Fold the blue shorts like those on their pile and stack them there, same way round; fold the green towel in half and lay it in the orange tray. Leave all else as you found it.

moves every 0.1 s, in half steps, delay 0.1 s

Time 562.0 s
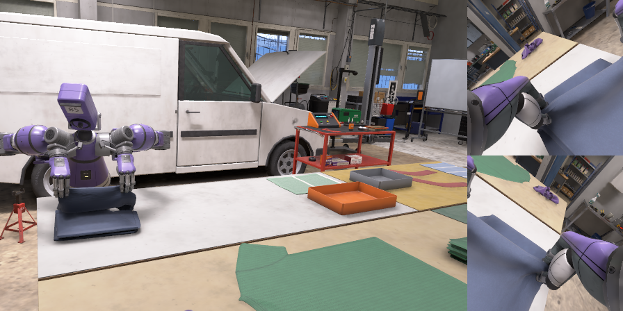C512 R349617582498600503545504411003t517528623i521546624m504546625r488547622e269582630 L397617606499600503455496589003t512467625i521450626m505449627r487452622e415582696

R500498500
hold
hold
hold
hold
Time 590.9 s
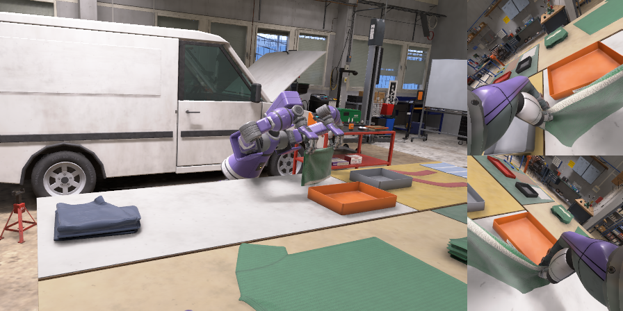C512 R605595740500600500568500427000t515536624i521550626m507552626r487547622e523570725 L648595780500600500431500573000t518462625i521448626m502453624r487453622e665570862

B522528464
B520527467
L500500500 B518524470
B516521474
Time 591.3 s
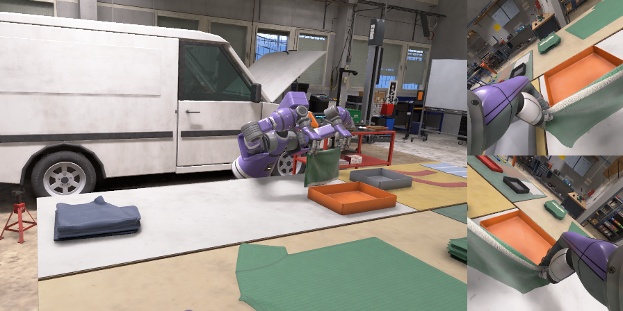C512 R608595735500600500560500420000t515537624i521550626m507552626r487547622e525570729 L655595771500600500440500580000t518462625i521448626m502453624r487453622e681570850

B514517478
B511514481
B508511486
B506508490
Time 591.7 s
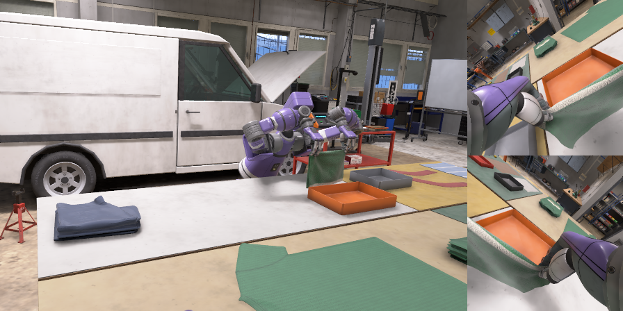C512 R610595732500600500555500417000t515537624i521550626m507552626r487547622e527570731 L659595764500600500445500583000t518462625i521448626m502453624r487453622e691570841

B503504495
hold
hold
hold
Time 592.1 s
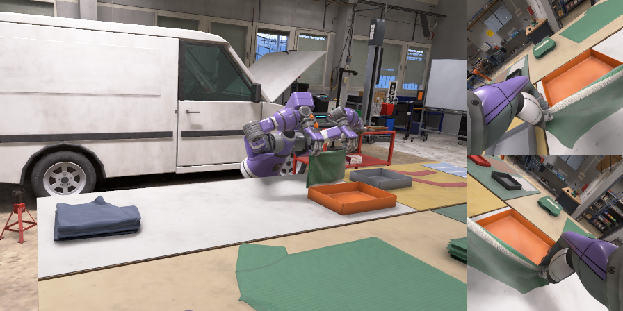C512 R610595731500600500554500416000t515537624i521550626m508552626r487547622e528570732 L659595763500600500446500584000t518462625i521448626m502453624r487453622e693570839

hold
hold
hold
hold
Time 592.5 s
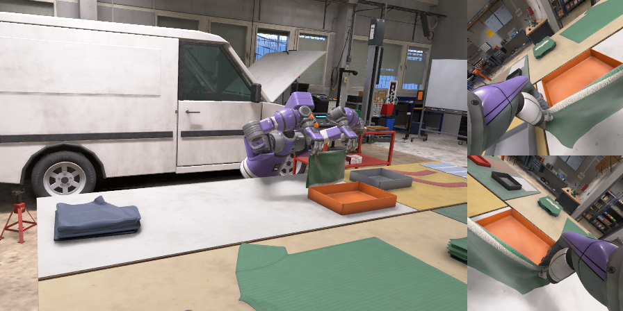C512 R610595731500600500554500416000t515537624i521550626m508552626r487547622e527570732 L659595763500600500446500584000t518462625i521448626m502453624r487453622e693570839

hold
hold
hold
hold
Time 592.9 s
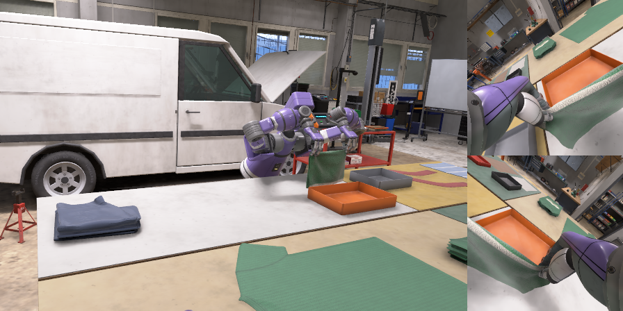C512 R610595731500600500554500416000t515537624i521550626m508552626r487547622e528570732 L659595763500600500446500584000t518462625i521448626m502453624r487453622e693570839

hold
hold
hold
hold
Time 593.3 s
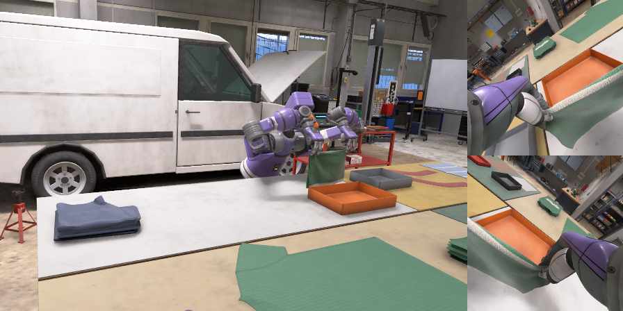C512 R610595731500600500554500416000t515537624i521550626m508552626r487547622e528570732 L659595763500600500446500584000t518462625i521448626m502453624r487453622e693570839

hold
hold
hold
hold
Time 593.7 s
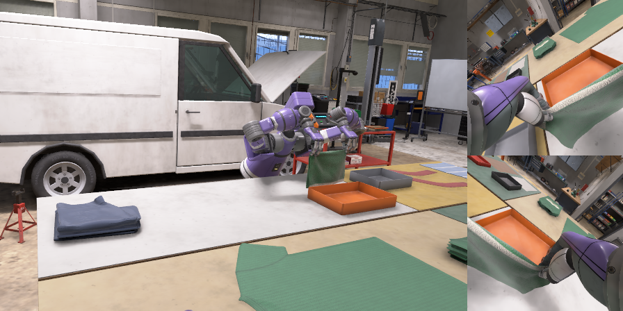C512 R610595731500600500554500416000t515537624i521550626m508552626r487547622e528570732 L659595763500600500446500584000t518462625i521448626m502453624r487453622e693570839

hold
R502502493500502500500 L504502492500502500500
R505506486500504500500 L508506481500504500500
R505508484500504500500 L511510474500504500500
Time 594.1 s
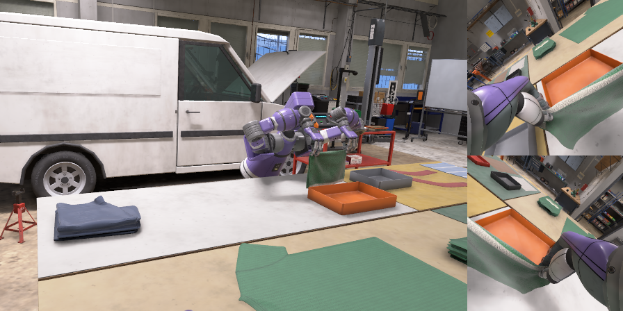C512 R610595731500600500553500415000t515537624i521550626m508552626r487547622e528570732 L660595762500600500447500585000t518462625i521448626m502453624r487453622e693570839

R507508482499506498500 L511510472500504500500
R505510481499506498500 L511510472500506500500
R507512480500506500500 L514510469500506500500
R509512478500506500500 L516512468499506498500
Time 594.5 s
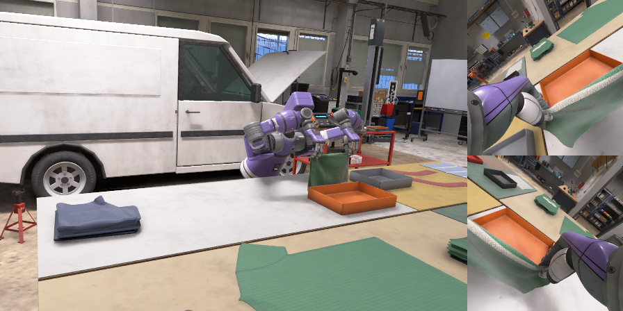C512 R612597727500600499550499413000t515537624i521550626m508552626r487547622e529572731 L662597756500600500450500587000t518462625i521448626m502453624r487453622e693572836

R510514477 L516514468499506498500
R511514474499504498500 L516514468
R512514473499504498500 L516514468500504500500
R513516470 L516516468
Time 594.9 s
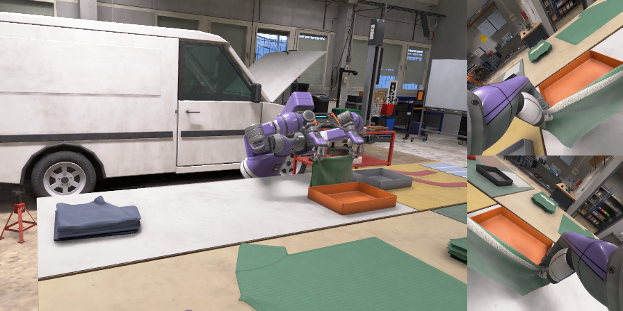C512 R614600722501600499547499412000t515537624i521550626m508552626r487547622e530573730 L666600749501600500453500588000t518462625i521448626m502453624r487453622e693574832

R514518469 L516518468e498506487
R516518468 L516520468e496506485
R517520469 L517518469497500500500e498508487
R517522467 L517522467e498512484
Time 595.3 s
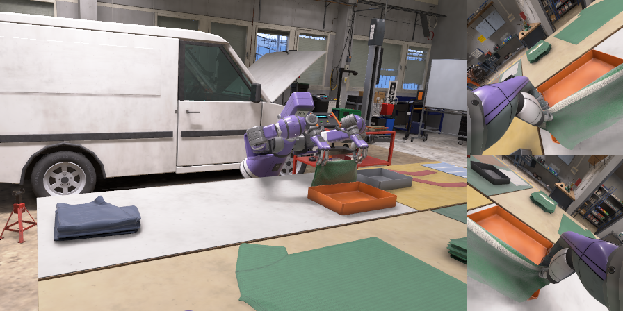C512 R617604715501600499547499412000t515537624i521550626m508552626r487547622e532576729 L669604742500600500454500589000t518462625i521448626m502453624r487453622e692576829

R517522467 L517522467e497512482
R517524467 L517524467e495512481
R517526467 L517524467e495514481
R517524467 L517524467e495514481
